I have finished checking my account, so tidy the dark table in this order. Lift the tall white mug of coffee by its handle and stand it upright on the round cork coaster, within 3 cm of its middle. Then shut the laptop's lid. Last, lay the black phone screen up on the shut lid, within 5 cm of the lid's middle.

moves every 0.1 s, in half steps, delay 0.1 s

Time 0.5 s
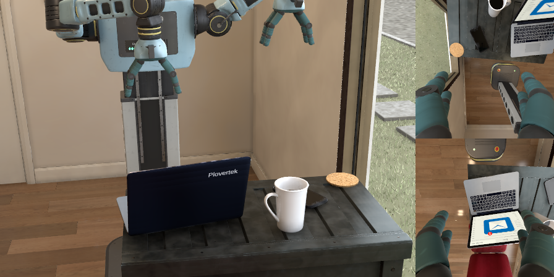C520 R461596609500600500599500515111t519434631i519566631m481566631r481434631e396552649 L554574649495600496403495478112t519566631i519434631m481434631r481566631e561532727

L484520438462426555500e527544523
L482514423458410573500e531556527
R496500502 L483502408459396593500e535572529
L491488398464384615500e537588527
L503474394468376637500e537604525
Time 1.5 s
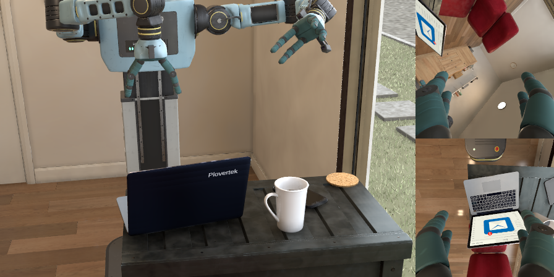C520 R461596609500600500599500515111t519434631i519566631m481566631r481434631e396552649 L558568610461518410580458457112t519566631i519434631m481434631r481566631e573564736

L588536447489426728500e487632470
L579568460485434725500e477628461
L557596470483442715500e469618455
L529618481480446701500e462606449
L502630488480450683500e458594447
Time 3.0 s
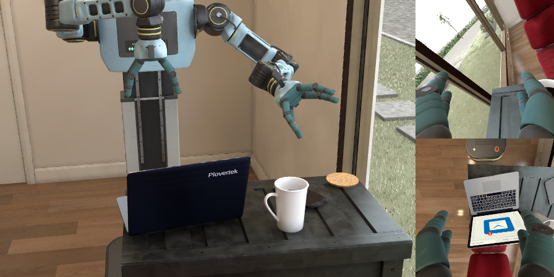C520 R461596609500600500599500515111t519434631i519566631m481566631r481434631e396552649 L566612599553527420426562472112t519566631i519434631m481434631r481566631e559610716

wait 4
L496496504
hold
L496496504
hold
hold
R470496497500504500500 L491514482506498506500
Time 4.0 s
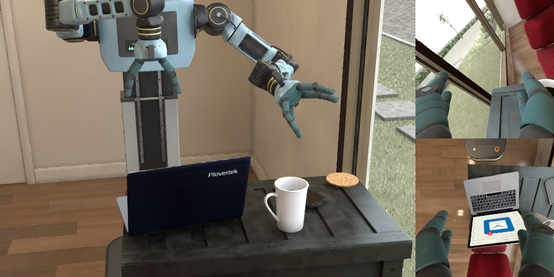C520 R461596609500600500599500515111t519434631i519566631m481566631r481434631e396552649 L566612599553527420427562472112t519566631i519434631m481434631r481566631e559610716

R442494490500510500500 L483532461514496512500
R405490481500516500500 L472552435523494519500
R385490476500518500500 L463564417527492523500
R371488474500520500500 L459572409529492527500
R369486474500522500500 L459576405531492527500
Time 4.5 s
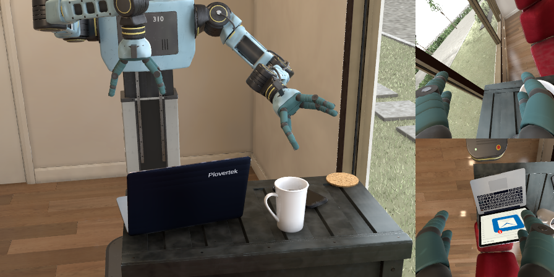C520 R449595606500600500600500508111t519434631i519566631m481566631r481434631e385552648 L563620590552540425422558476112t519566631i519434631m481434631r481566631e552612705

R373486476500522500500 L459576409531492527500
R379486478500520500500 L463570413529492525500
R399490481500518500500 L468558429525494521500
R422492486500514502500 L474544447519496517500
R454494493 L483524471
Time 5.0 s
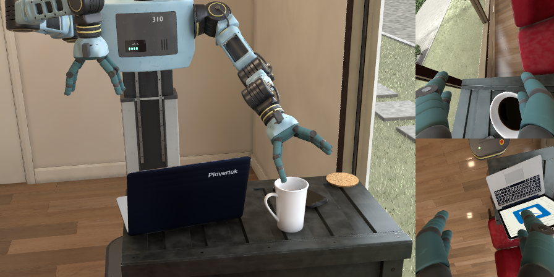C520 R423593600501600500600499493111t519434631i519566631m481566631r481434631e367552652 L556636571547564439413547482112t519566631i519434631m481434631r481566631e533606681

hold
L498502502502500502500
R502498504500500500500 L502500504
hold
hold
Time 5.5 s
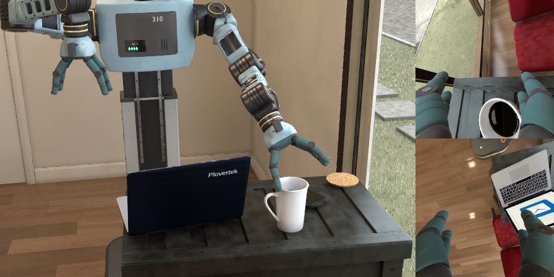C520 R417592599500600500599500489111t519434631i519566631m481566631r481434631e364552653 L554640567545569443411544484112t519566631i519434631m481434631r481566631e528601675

hold
hold
hold
R500498506 L502498506
hold
hold
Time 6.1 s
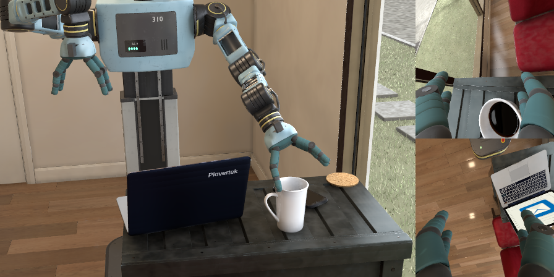C520 R417592599500600500599500489111t519434631i519566631m481566631r481434631e364552653 L554640567544569443411543484112t519566631i519434631m481434631r481566631e528601675

hold
hold
L492520508
L484542510
L478558513
L477560517
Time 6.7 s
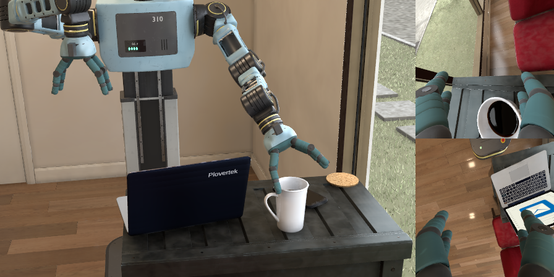C520 R417592599500600500599500489111t519434631i519566631m481566631r481434631e364552653 L553643567544569443411543484112t519566631i519434631m481434631r481566631e527602676

L477546527500494504500
L479528537500488510500
L483514543502484514500e513522520
L487508546504482514500
L489506542504482514500
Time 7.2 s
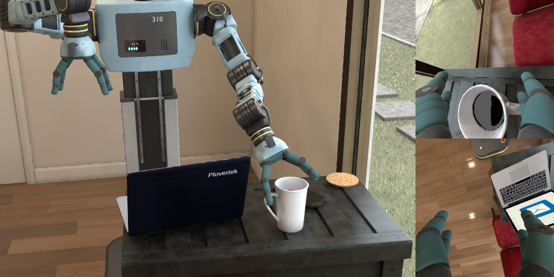C520 R417592599500600500599500489111t519434631i519566631m481566631r481434631e364552653 L549652572544571446411540479112t519566631i519434631m481434631r481566631e527608679

L491506540504482514500
L493506538504482514500
L495504538504482514500
L497506538504482514500
L499504538504484512500
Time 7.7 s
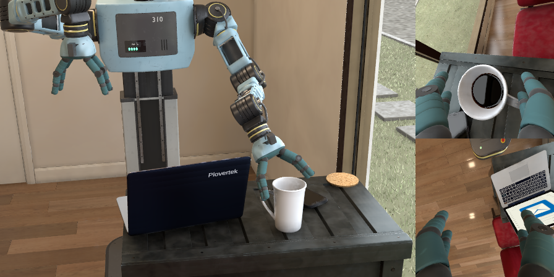C520 R417592599500600500599500489111t519434631i519566631m481566631r481434631e364552653 L547654581543577454411531468112t519566631i519434631m481434631r481566631e529612683

L501502536
L499498530504500500500
L499494522504508494500
L498492514504514488500
L498492510504518486500
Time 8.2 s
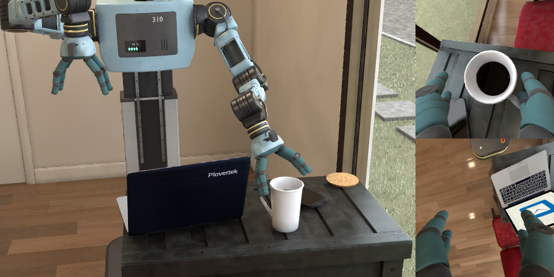C520 R417592599500600500599500489111t519434631i519566631m481566631r481434631e364552653 L546654587543580458411528464112t519566631i519434631m481434631r481566631e531615687

L498492508503518484500
L498492508503518484500
L500492508502518486500
L498492508502518486500r500499500
L498492510502518486500
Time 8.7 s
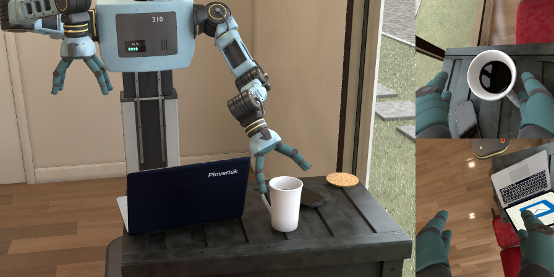C520 R417592599500600500599500489111t519434631i519566631m481566631r481434631e364552653 L546653589546576454411539476112t519566631i519434631m481434631r481567631e534616690

L500492510503518484500
L500492508504518486500
L500492508504518486500r500499501
L500494508502518486500
L500494508502516486500e516494509
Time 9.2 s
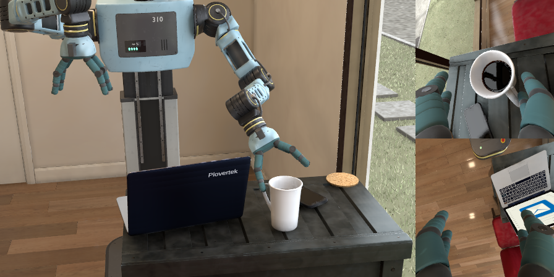C520 R417592599500600500599500489111t519434631i519566631m481566631r481434631e364552653 L546651590547572450413549489112t519566631i519434631m481434631r481566631e537617692

L500494506502516486500
L500494506504516488500
L500494506504516488500
L502494506504516488500
L498494506502514488500
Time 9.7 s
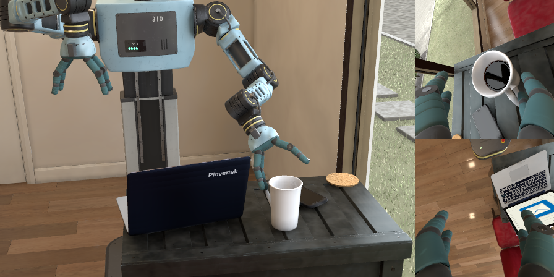C520 R417592599500600500599500489111t519434631i519566631m481566631r481434631e364552653 L546650591548569445418557500112t519566631i519434631m481434631r481566631e540616695

L488492506500512490500
L478492509500508492500
L478494507
Lr500500499
hold
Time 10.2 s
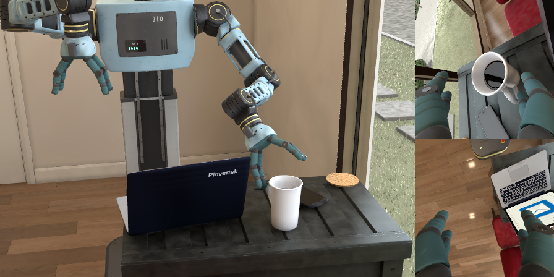C520 R417592599500600500599500489111t519434631i519566631m481566631r481434631e364552653 L544649592548566442422563507112t519566631i519434631m481434631r481565632e541616697

hold
Lr500501500
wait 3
L500498500
hold
hold
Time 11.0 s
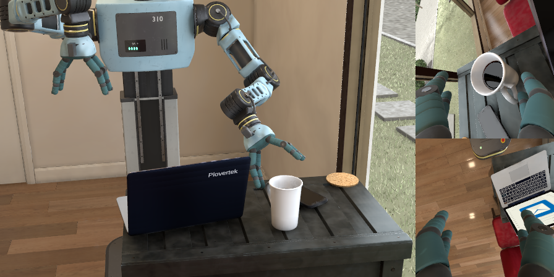C520 R417592599500600500599500489111t519434631i519566631m481566631r481434631e364552653 L543649591548566442422563507112t519566631i519434631m481434631r481566631e541616696

hold
L486506512494496504500t500494500i500506500m500506500r500494500
L473514523486492510500t500488500i500512500m500512500r500488500
L455524533476488515500t500488500i500512500m500512500r500488500
L449528540471484519500t500489500i500511500m500511500r500489500
L453530537469482521500t500489500i500511500m500511500r500489500
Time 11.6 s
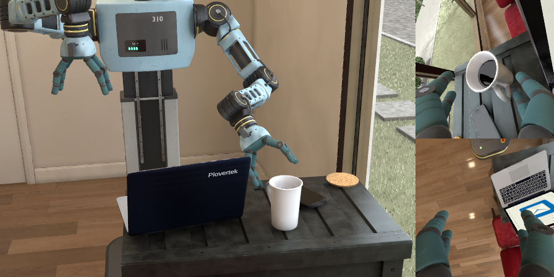C520 R417592599500600500599500489111t519434631i519566631m481566631r481434631e364552653 L540651594547564440419559500095t519555631i519444631m481444631r481556631e540619699

L465526533467480523500t500489500i500511500m500511500r500489500
L481522525467480521500t500489500i500511500m500511500r500489500e489524534
L493518518465480521500t500489500i500511500m500511500r500489500
L501518516467480521500t500489500i500511500m500511500r500489500
L502516514465480523500t500488500i500511500m500511500r500489500
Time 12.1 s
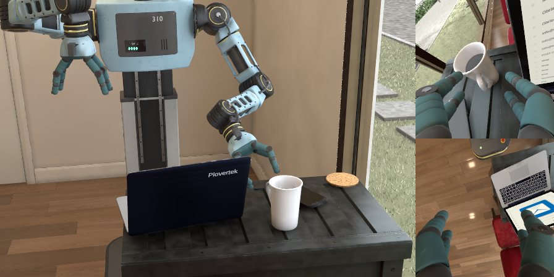C520 R417592599500600500599500489111t519434631i519566631m481566631r481434631e364552653 L533656600547556432413543475063t519539631i519459631m481459632r481541632e538626708

L500516514467480523500t500488500i500512500m500512500r500488500
L500516514465480521500t500494500i500512500m500512500r500488500
L500516514467480521500t500494499i500506499m500506499r500494499
L502518510467482521500i500506499m500506499r500494499
L510518498471484519500t500495499i500506498m500506498r500494498e460522513
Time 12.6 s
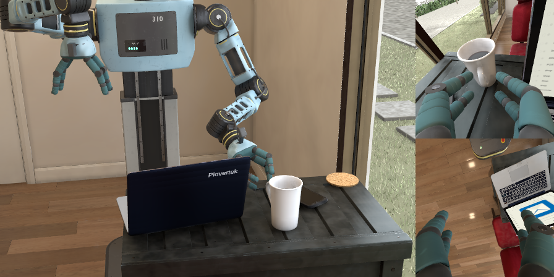C520 R417592599500600500599500489111t519434631i519566631m481566631r481434631e364552653 L533660602549546426413520454034t519525631i519475631m481475631r481526631e534630715

L517520481476486515500t500499500i500502500m500502500r500497500e450520500
L523520471482488511500t500497499i500505499m500505499r500495499e448518488
L523518469488492506500t500501501i500499501m500499501r500501501e453510479
L515514480492496504500e470506485
L508506490t500502501i500498501
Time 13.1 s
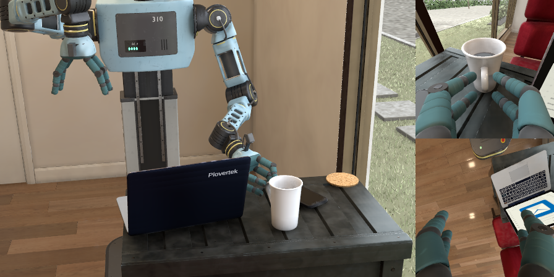C520 R417592599500600500599500489111t519434631i519566631m481566631r481434631e364552653 L537664599552538424417502444024t519520630i519480630m481480630r481520630e525634715

Lm500499500r500501500
hold
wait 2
Lt500494500i500505500m500505500r500495500
hold
Lt500494500i500506500
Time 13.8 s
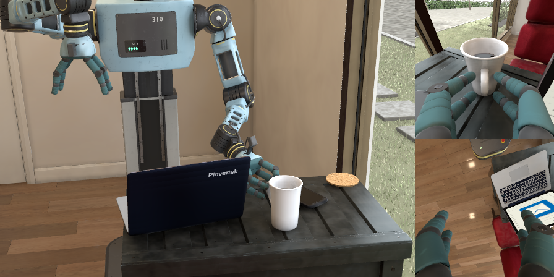C520 R417592599500600500599500489111t519434631i519566631m481566631r481434631e364552653 L538665597552538424418500443026t519521631i519479631m481479631r481521631e523634714

Lt500494500i500506500m500505500r500495500
Lt500494500i500505500m500505500r500495500
Lt500494500i500506500m500505500r500495500
Lt500494500i500506500m500505500r500495500
Lt500494500i500506500m500505500r500495500
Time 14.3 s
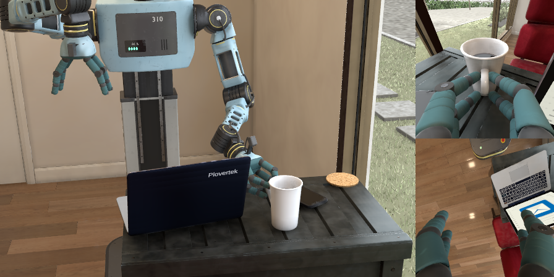C520 R417592599500600500599500489111t519434631i519566631m481566631r481434631e364552653 L538665597552538424418500443008t519511631i519487631m481486631r481514631e523634714

Lt500499500i500506500m500505500r500495500
Lt500500499i500501499m500505500r500495500
Lm500499500r500498500
Lt500488495i500514493m500512494r500488494
Lt500480490i500526485m500524486r500476486
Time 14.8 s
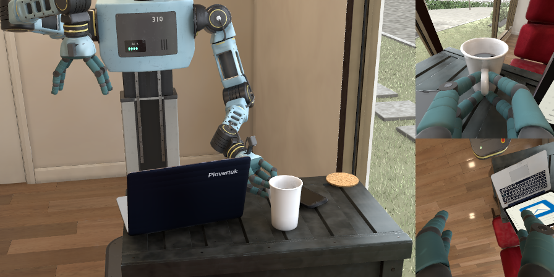C520 R417592599500600500599500489111t519434631i519566631m481566631r481434631e364552653 L538665597552538424418500443003t519509632i519490632m481490632r481509632e523634714

Lt500476486i500534478m500532478r500468478
L500486502t500479487r500471480
L498464502t500482489i500528481m500526482r500474482e486504502
L498448504i500525482e482506503
L498442504i500530478
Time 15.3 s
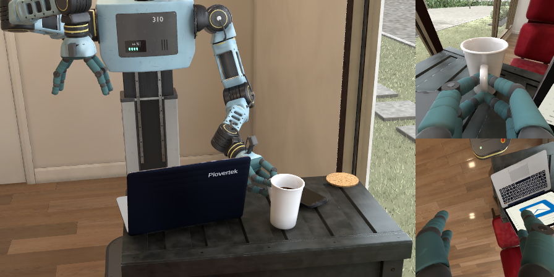C520 R417592599500600500599500489111t519434631i519566631m481566631r481434631e364552653 L538664597552539424418500443000t518501628i519495631m481496629r481504628e523634714

L498450502i500531477m500527482
L500466502498498498500
hold
hold
L498494504
